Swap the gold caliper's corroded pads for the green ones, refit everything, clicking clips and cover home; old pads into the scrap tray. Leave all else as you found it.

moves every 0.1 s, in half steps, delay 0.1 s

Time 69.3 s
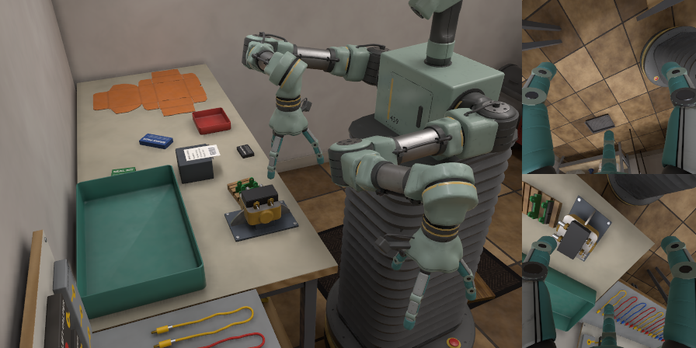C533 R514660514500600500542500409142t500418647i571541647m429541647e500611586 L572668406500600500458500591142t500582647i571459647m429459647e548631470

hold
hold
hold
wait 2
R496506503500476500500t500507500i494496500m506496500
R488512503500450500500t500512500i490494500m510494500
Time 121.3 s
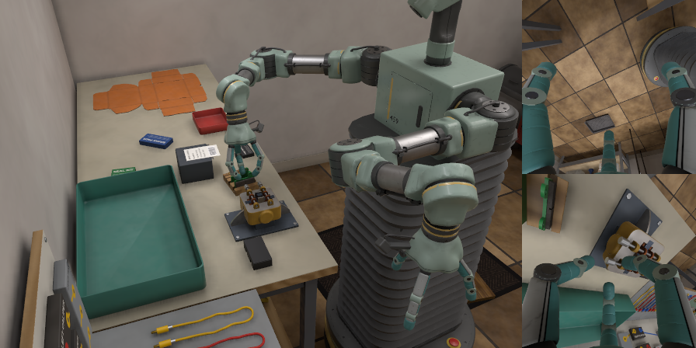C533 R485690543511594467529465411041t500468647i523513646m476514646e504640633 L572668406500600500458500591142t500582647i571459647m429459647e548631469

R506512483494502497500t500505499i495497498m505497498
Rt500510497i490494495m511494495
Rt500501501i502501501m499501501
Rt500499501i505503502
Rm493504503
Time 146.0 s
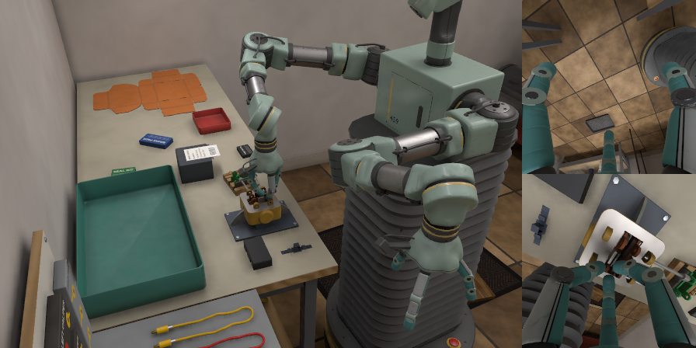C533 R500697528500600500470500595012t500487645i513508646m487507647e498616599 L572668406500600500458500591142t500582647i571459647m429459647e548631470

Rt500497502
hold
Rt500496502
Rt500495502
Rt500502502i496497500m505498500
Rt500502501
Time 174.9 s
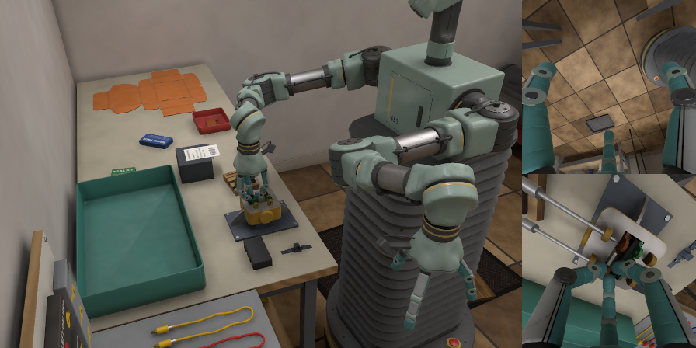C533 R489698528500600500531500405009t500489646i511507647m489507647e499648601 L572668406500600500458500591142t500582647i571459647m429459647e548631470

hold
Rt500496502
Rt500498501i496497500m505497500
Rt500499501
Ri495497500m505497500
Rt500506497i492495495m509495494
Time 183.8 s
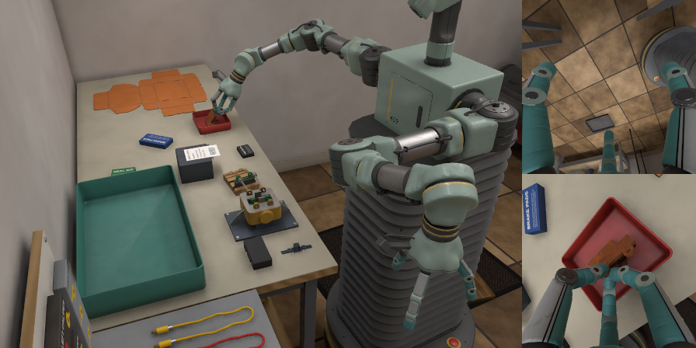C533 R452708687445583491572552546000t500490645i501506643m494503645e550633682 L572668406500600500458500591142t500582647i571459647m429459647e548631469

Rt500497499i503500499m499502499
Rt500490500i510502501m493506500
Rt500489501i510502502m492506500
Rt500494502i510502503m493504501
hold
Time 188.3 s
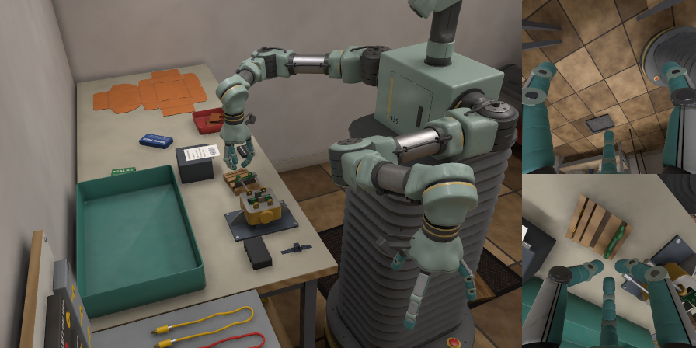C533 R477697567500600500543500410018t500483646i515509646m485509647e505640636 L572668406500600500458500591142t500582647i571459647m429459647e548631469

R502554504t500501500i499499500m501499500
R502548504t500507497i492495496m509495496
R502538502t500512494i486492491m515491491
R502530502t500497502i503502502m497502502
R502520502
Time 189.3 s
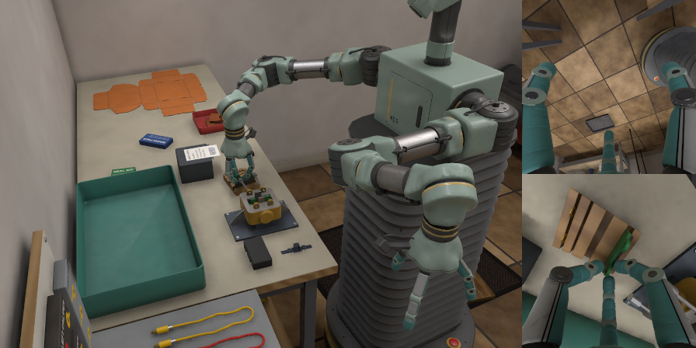C533 R477708567500600500543500410017t500484647i514508647m486508647e506646636 L572668406500600500458500591142t500582647i571459647m429459647e548631469

hold
Rt500505500i496497500m505497500
Rt500506500i496498500m504497500
Rt500506500i496498500m505497500
Rt500506500i495497500m505497500
Rt500502499i498499499m502499499
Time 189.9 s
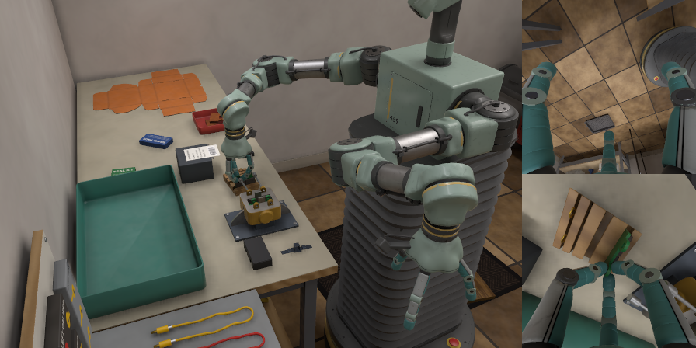C533 R477708567500600500543500410007t500490647i511506647m490506647e506646636 L572668406500600500458500591142t500582647i571459647m429459647e548631469

Rt500515491i482489488m518489487
Rt500527480i469481471m532481470
Rt500534471i464477460m537477458
Rt500533473i467479462m534478461
Ri468479463
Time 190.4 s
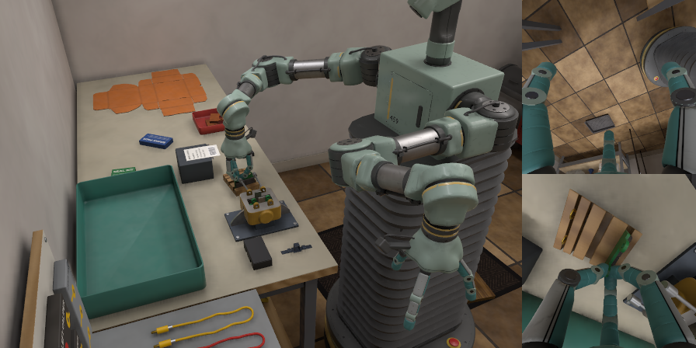C533 R477708567500600500543500410000t500493645i503505643m496505644e506646636 L572668406500600500458500591142t500582647i571459647m429459647e548631469

Rt500531475
hold
hold
hold
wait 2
R503498504i468478464
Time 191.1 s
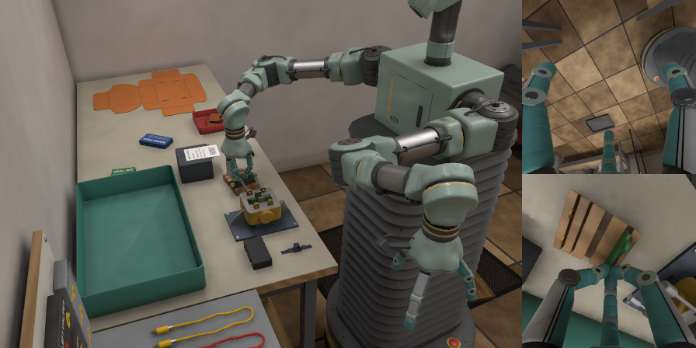C533 R477708567500600500543500410000t500493645i503505643m496505644e506646636 L572668406500600500458500591142t500582647i571459647m429459647e548631469

R504488504
R502474504
R502456502
R502444502
R502434502
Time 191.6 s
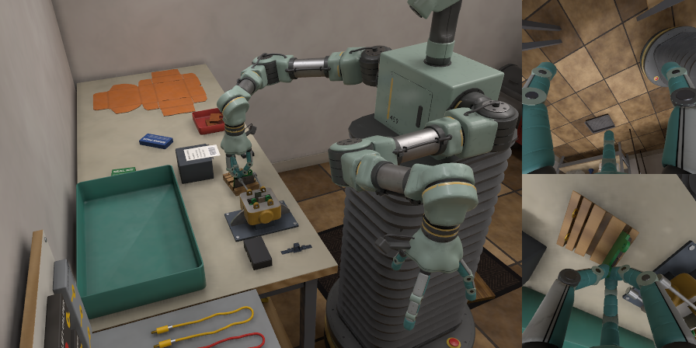C533 R477702567500600500543500410000t500494645i502505643m497505644e506643636 L572668406500600500458500591142t500582647i571459647m429459647e548631469

R502430502
R502438504
R502450504
R502470504
hold
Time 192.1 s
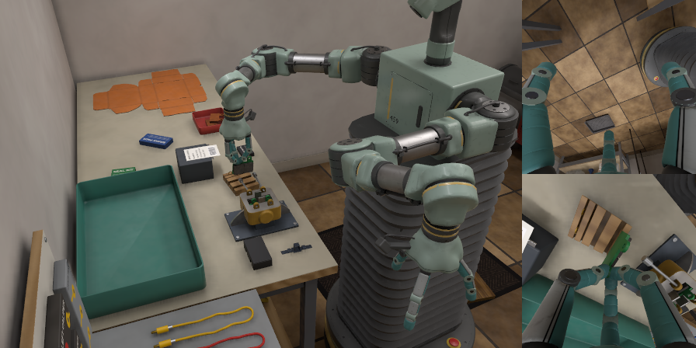C533 R477690567500600500543500410000t500494645i502505643m497505644e505637636 L572668406500600500458500591142t500582647i571459647m429459647e548631469

hold
hold
R504478496
R508454485500502500500
R518440454502504502500
R528446421504506502500
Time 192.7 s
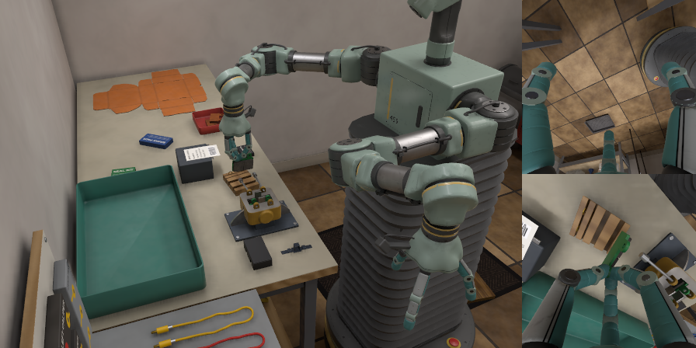C533 R478686566500600500542500409000t500494645i502505643m497505644e504634634 L572668406500600500458500591142t500582647i571459647m429459647e548631469

R537466392505508505500
R541482376505510505500
R541494374505512505500
R540498380504510502500
R537500396504510502500
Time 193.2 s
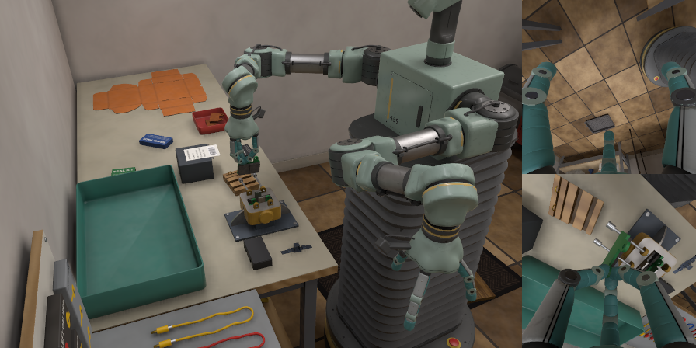C533 R484680544497600504536505407000t500494645i502505643m497505644e498631611 L572668405500600500458500591142t500582647i571459647m429459647e548631469

R532502413502508502500
R523508438
R517514460500504502500
R510512481
hold
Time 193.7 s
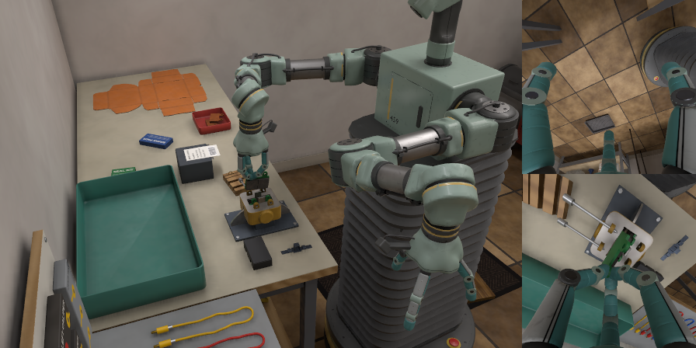C533 R489682528496600506532507405000t500494645i502505643m497505644e497632598 L572668406500600500458500591142t500582647i571459647m429459647e548631470

hold
hold
hold
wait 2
R502516504
R502532504
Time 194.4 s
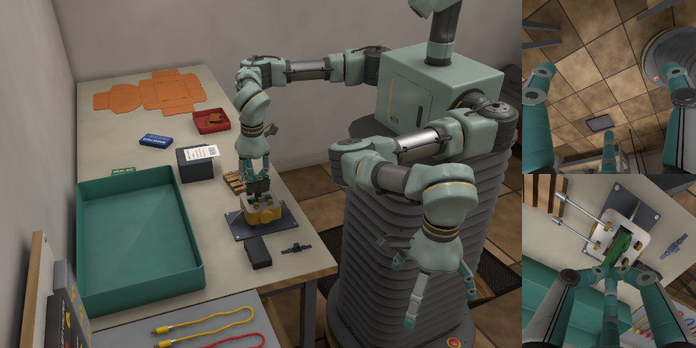C533 R490682527496600505531506405000t500494645i502505643m497505644e497632597 L572668406500600500458500591142t500582647i571459647m429459647e548631470

R502542504
R502538504
R503526504
R507514505
R507504505500500498500
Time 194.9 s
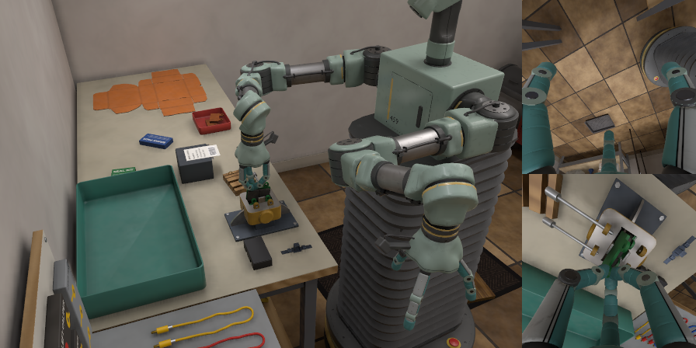C533 R490689528496600505531506405000t500494645i502505643m497505644e497637598 L572668406500600500458500591142t500582647i571459647m429459647e548631470

R507500505502500496500
R504500502503500492500
R502502502503500490500
R500506502503500488500
R500508504503500490500
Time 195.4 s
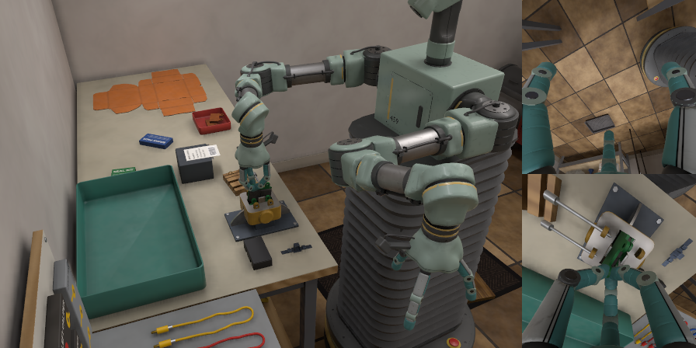C533 R490690528501600507532507405000t500494645i502505643m497505644e497637597 L572668406500600500458500591142t500582647i571459647m429459647e548631470

R500510504503500490500
R499510506503500492500
R497508506501500492500
R495506507
R495504505500500496500
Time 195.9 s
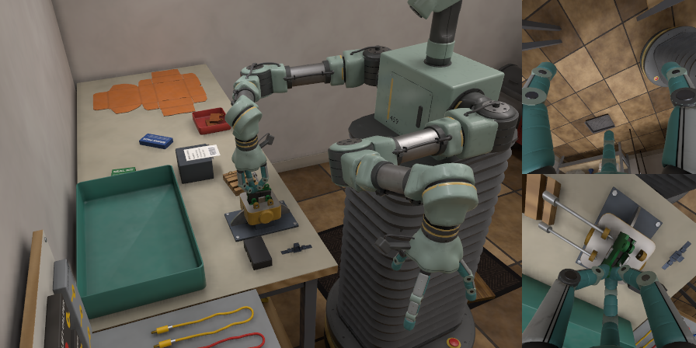C533 R489691528506599509532507405000t500494644i502505643m497505644e497637596 L572668406500600500458500591142t500582647i571459647m429459647e548631470

R495504505
R498506504
R500508504
R500512504498500498500
R501512506
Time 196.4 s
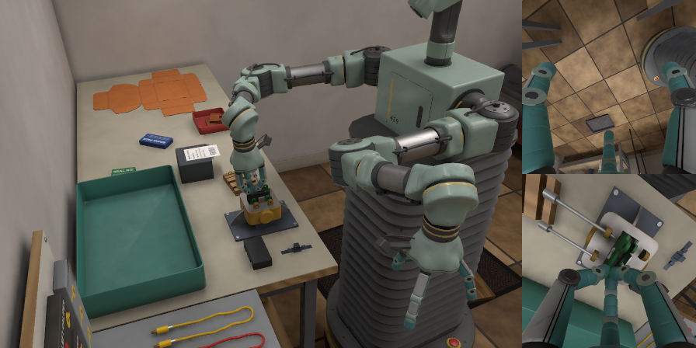C533 R489693528507599509532506406000t500494644i502505643m497505644e497638596 L572668406500600500458500591142t500582647i571459647m429459647e548631470

R501508506496500498500
R501504506498500500500
hold
hold
R502508504500498504500
R502516504501498506500
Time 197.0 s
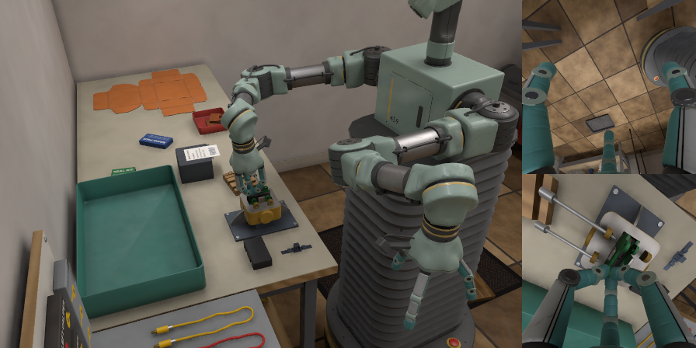C533 R489694528508599508532505405000t500494644i502505643m497505644e498639597 L572668406500600500458500591142t500582647i571459647m429459647e548631470

R503524504
R502524504
R502522504500500502500
R502518504498500502500
R501512506
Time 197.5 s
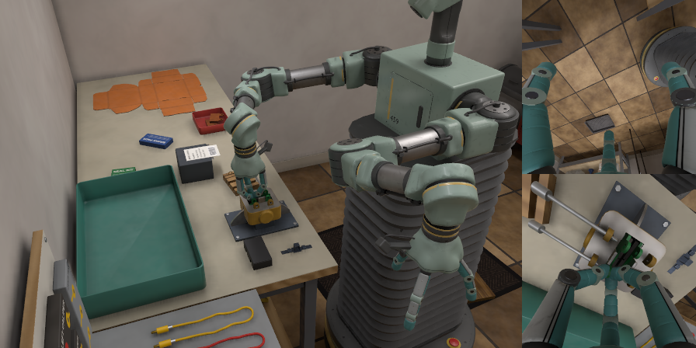C533 R489698528505600508533506406000t500494644i502506643m497505644e498642597 L572668406500600500458500591142t500582647i571459647m429459647e548631470

hold
R502504504
hold
hold
Rt500517490i482487485m519487484
Rt500501500i499500500m501500500
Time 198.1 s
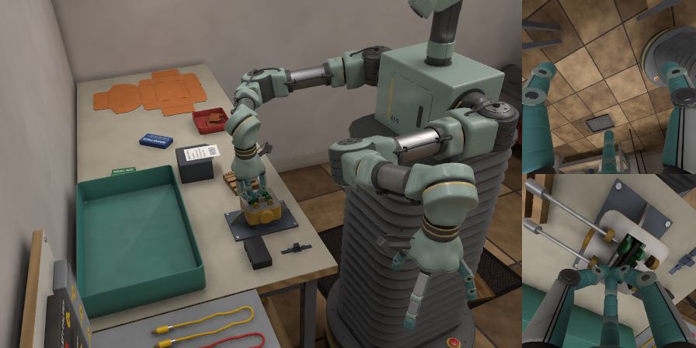C533 R489699529505600507533505406000t500494644i502506643m497505644e498643597 L572668406500600500458500591142t500582647i571459647m429459647e548631470

Rt500499500i501501500m499501500
Rt500497500i503501500m497501500
Rt500497499i502501499m501500498
Rt500497500m502500498
Rt500497500
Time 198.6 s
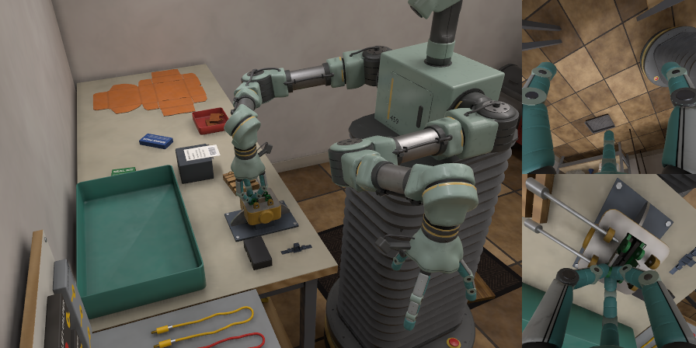C533 R488699529505600507533505406003t500492644i504507642m491508646e498643597 L572668406500600500458500591142t500582647i571459647m429459647e548631470

Rt500496501i502502501
hold
R504504502t500496502i503502501
Rt500496502
R504504502t500495502
R504494502i503503502
R504476502t500495502
R506458503i503504502
R508446499i500501501
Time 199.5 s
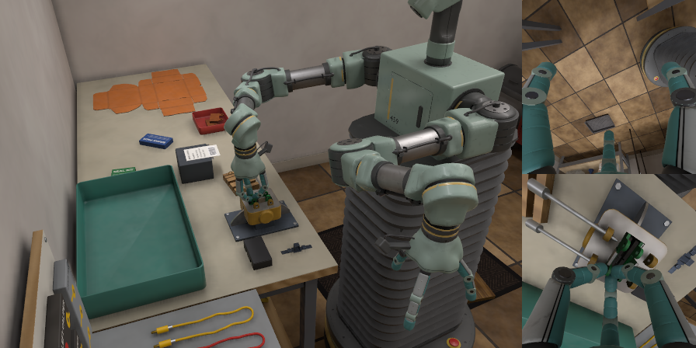C533 R489696528505600508533506406008t500487645i507509644m492508645e498641597 L572668406500600500458500591142t500582647i571459647m429459647e548631470

R522450482498500502500t500501500i498499499
R547466457496502502500t500501500i501498500m498500500
R573482432494504503500t500500501i503499501m496500501
R593492414494504503500t500499501i505499502m496500501
R600502407494506503500t500498501m497500501
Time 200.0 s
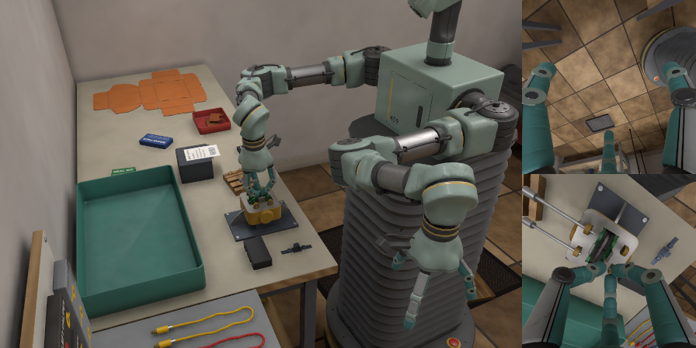C533 R498689519503600505531504405010t500486646i510508645m490508646e498638589 L572668406500600500458500591142t500582647i571459647m429459647e548631470

R602510405493506505500m498500501
R595530413494506503500i502500501
R581556427494504503500
R561578447m499500500
R538586468496502502500
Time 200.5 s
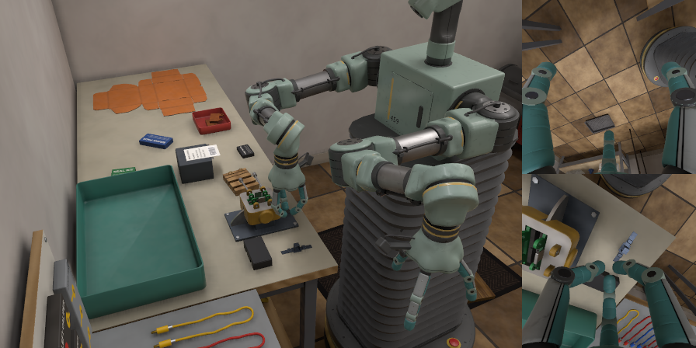C533 R515696501501600501528501404013t500485647i513507646m488508647e502646572 L572668406500600500458500591142t500582647i571459647m429459647e548631470

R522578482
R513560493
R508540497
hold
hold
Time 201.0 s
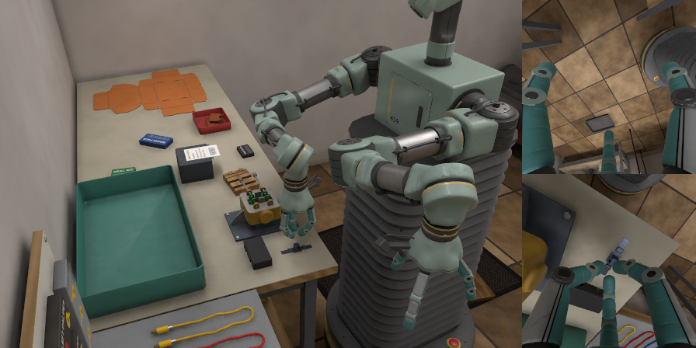C533 R518708499501600500527500404014t500485647i513507646m487508646e505654570 L572668406500600500458500591142t500582647i571459647m429459647e548631470

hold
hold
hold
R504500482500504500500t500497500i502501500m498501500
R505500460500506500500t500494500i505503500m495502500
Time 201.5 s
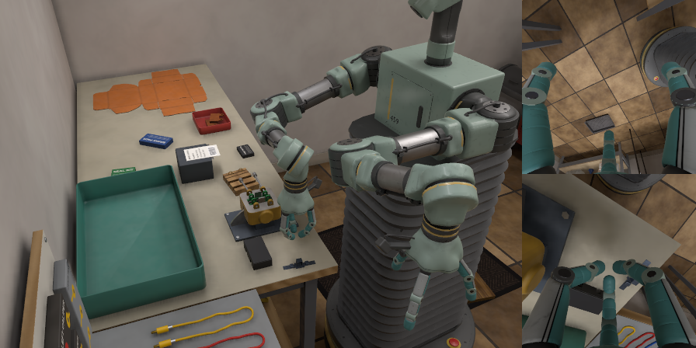C533 R518708498501600500527500404015t500484647i513507647m487508646e505654570 L572668406500600500458500591142t500582647i571459647m429459647e548631470

R507500440500508500500t500495500
R506500436500508502500m497502500
R506500446500508502500
R505498460
R502498480498504500500
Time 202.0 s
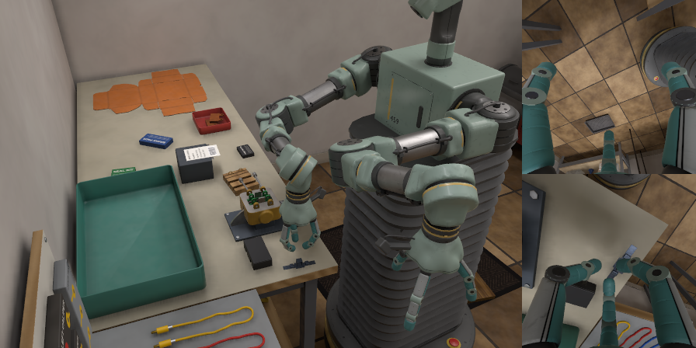C533 R519709486500600501522501402025t500480647i517510646m483510646e510653559 L572668405500600500458500591142t500582647i571459647m429459647e548631470

hold
R502500500
hold
hold
hold
R502512502
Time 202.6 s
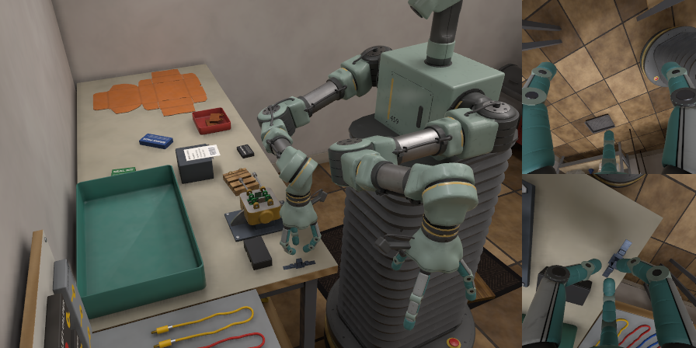C533 R519708485500600500521500402025t500480647i518510647m483510646e510653558 L572668406500600500458500591142t500582647i571459647m429459647e548631470

R502524500e518508470
R502536498e520512470
R504538497
R502534498
R502528500500500502500
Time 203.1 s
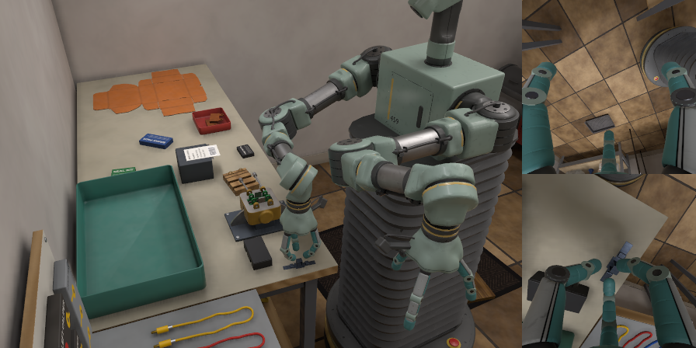C533 R519714484500600500521500402025t500480647i518510647m483510646e511656557 L572668406500600500458500591142t500582647i571459647m429459647e548631470

R502516502
hold
hold
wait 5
Ri493496500m507496500
hold
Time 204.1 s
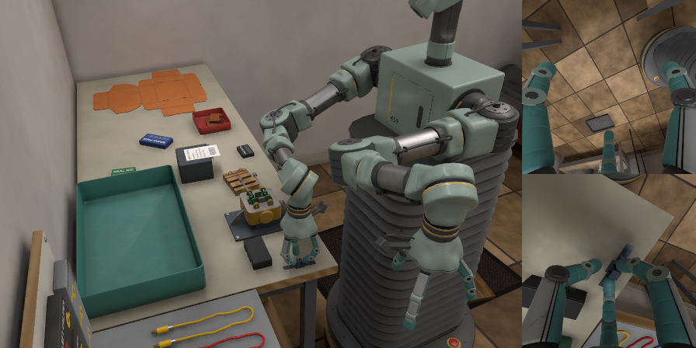C533 R519717483500600500521500402023t500480647i517509647m484510647e512657557 L572668406500600500458500591142t500582647i571459647m429459647e548631470

Rm506496500
Ri494497499m506497499
Ri491496498m509496498
Ri488496497m511495497
Ri486496495m514495495
Ri484497493m516496493
Ri482498491m518497491
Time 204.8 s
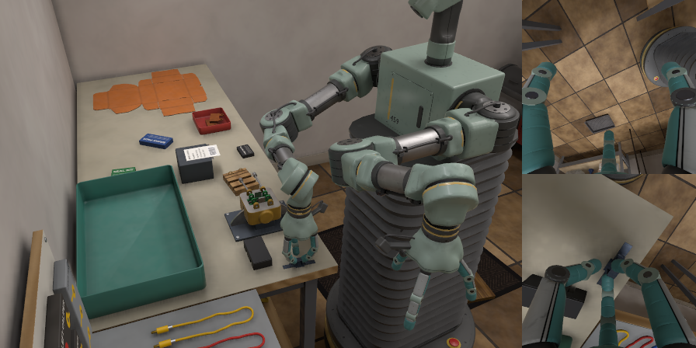C533 R519716483500600500521500402016t500480647i513505648m487505648e512657557 L572668406500600500458500591142t500582647i571459647m429459647e548631470

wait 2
R503490504
R504478504
R502462504
R502452502
R502452502
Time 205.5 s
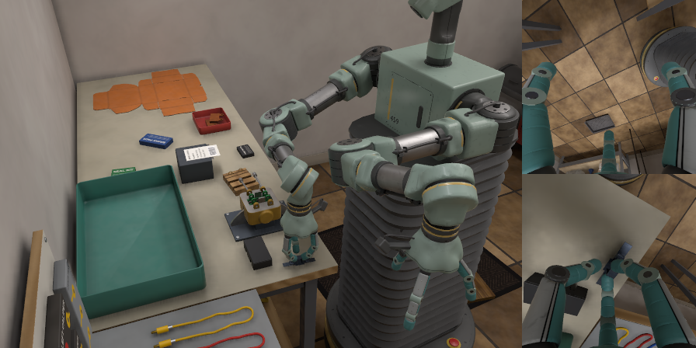C533 R519713484500600500521500402015t500480647i512505648m488504648e511654557 L572668406500600500458500591142t500582647i571459647m429459647e548631470

R504458502
R504474504
R504486504
hold
hold
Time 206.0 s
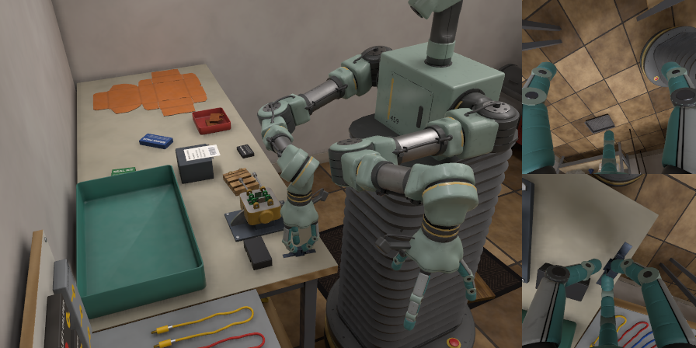C533 R519706483500600500521500402015t500480647i512505648m488504648e510650556 L572668406500600500458500591142t500582647i571459647m429459647e548631470

hold
R499476508
R496450514
R491416523500498500500
R486398537500496498500
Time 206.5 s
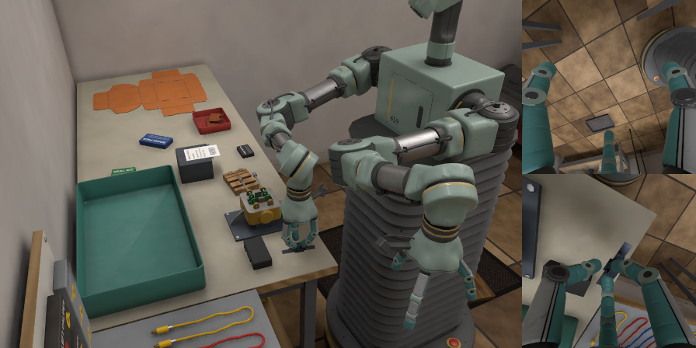C533 R518700485499600500521500402015t500480647i512505648m488504648e509646557 L572668406500600500458500591142t500582647i571459647m429459647e548631470

R471406559498494498500
R458428586498494498500
R445460606498492498500
R440480618498492498500
R437494623498490498500
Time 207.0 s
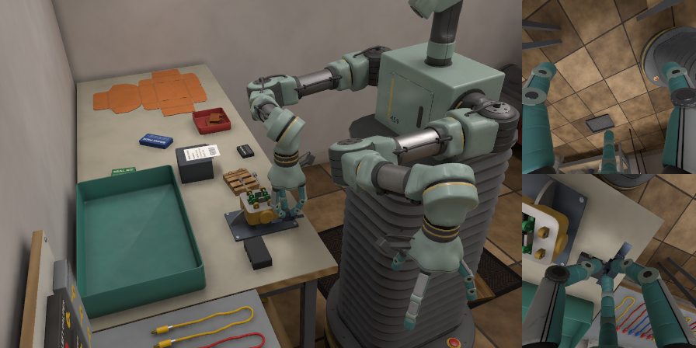C533 R509687500501600499526499403015t500480647i512505648m488504648e501637574 L572668406500600500458500591142t500582647i571459647m429459647e548631470

R437500623498490498500
R439502620500492498500
R442502612500492498500
R450506597500494498500
R460510580500494500500
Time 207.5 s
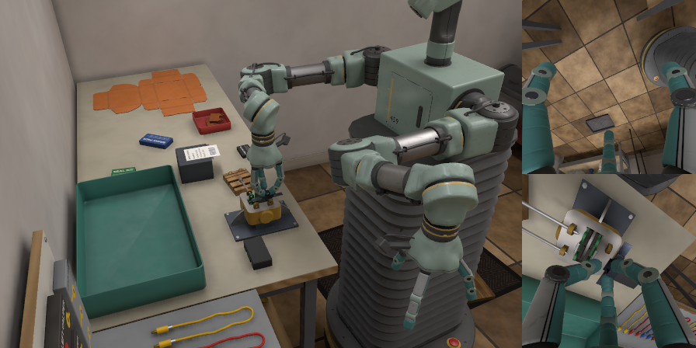C533 R497687523502600498531497405015t500480647i512505648m488504648e497636598 L572668406500600500458500591142t500582647i571459647m429459647e548631470

R476520553500496500500
R488524531
R496520514
R500512504
hold
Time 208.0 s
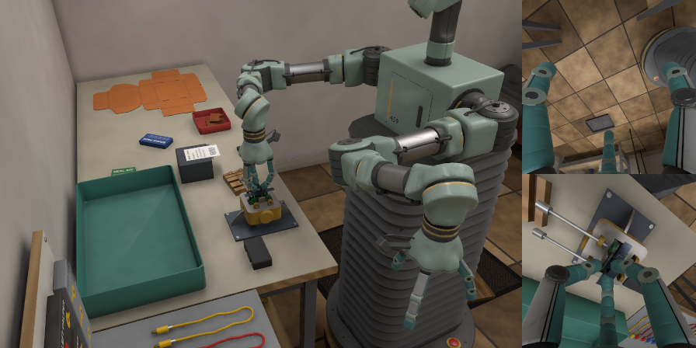C533 R493690530502600498533497406015t500480647i512505648m488504648e498638604 L572668406500600500458500591142t500582647i571459647m429459647e548631469

hold
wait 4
R504500502
R504502502500500502500
hold
R504504504
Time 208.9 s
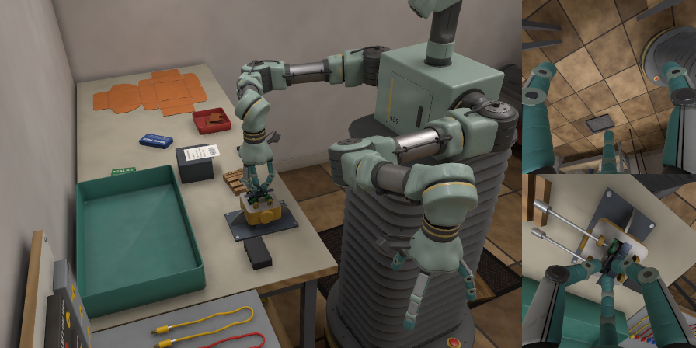C533 R493691530501600498533498406015t500480647i512505648m488504648e498638604 L572668406500600500458500591142t500582647i571459647m429459647e548631470

R504506504
R504510504
R502512502
R502514502
R502516502
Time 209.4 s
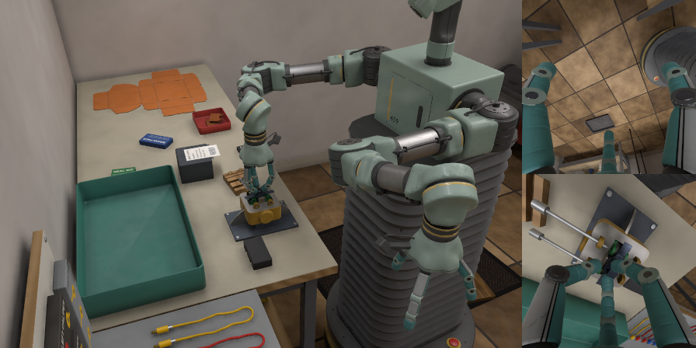C533 R494692530501600498533498406015t500480647i512505648m488504648e498639604 L572668406500600500458500591142t500582647i571459647m429459647e548631470

R504520504
R504520504
R502520504
hold
R502508502
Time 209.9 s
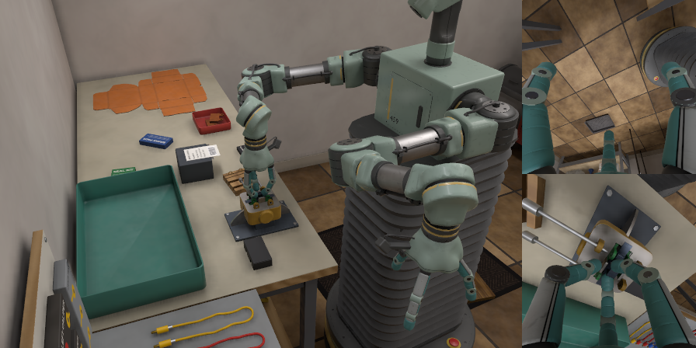C533 R494696530501600498533498406015t500480647i512505648m488504648e498642604 L572668406500600500458500591142t500582647i571459647m429459647e548631470

hold
hold
hold
R501500506i498501499m502501499
Ri499500500m501500500
R501500508t500499500i501500500m499500500
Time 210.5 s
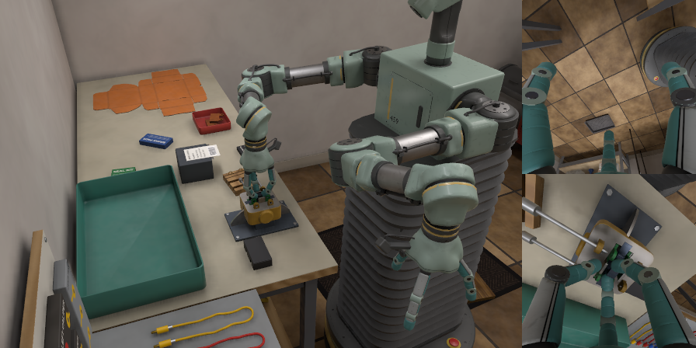C533 R494696530501600498533498406017t500480647i514505648m486505648e498642604 L572668406500600500458500591142t500582647i571459647m429459647e548631470

R501502508t500497500i501501500m499501500
Rt500496500i502501499m498501499
Rt500495500i503502499m497502499
R502500504t500498500i507505499m494505499
R502496502t500502500i504505499m496505499
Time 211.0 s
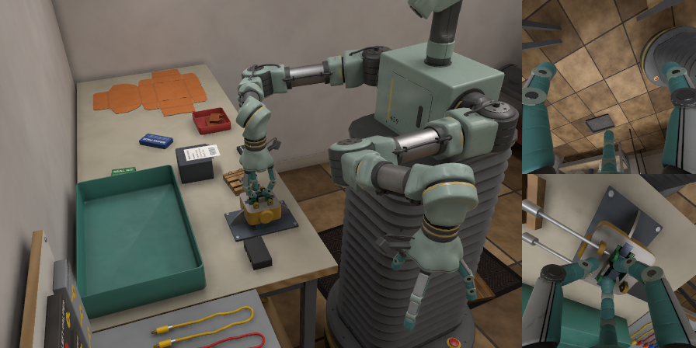C533 R493697530501600498533498406026t500475647i517507647m483507647e498642605 L572668406500600500458500591142t500582647i571459647m429459647e548631470

R502480502t500504500i502503499m498503499
R502464502
R502456502t500502500i499500500m501501500
R502460504
R504474504
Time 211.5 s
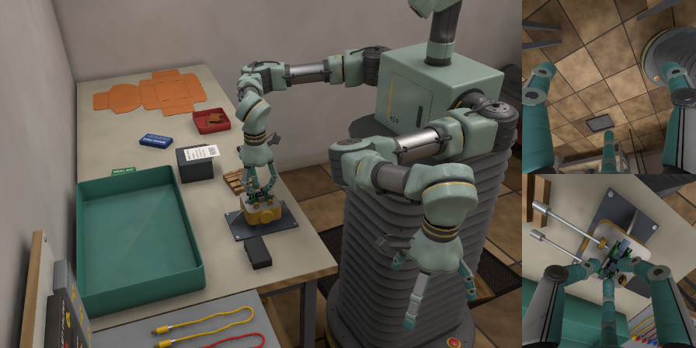C533 R493691530501600498533498406027t500479647i519510647m482511647e498638605 L572668406500600500458500591142t500582647i571459647m429459647e548631470

Re499502472
hold
R502500502
hold
hold
